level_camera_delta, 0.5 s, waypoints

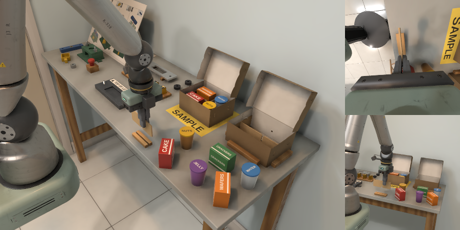R -88 524 684, 1 100 0, 80 -1 60, 2. Base. Camera 610, 0 59 81, 100 0 0

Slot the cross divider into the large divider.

R588460494499550501498 B500500500
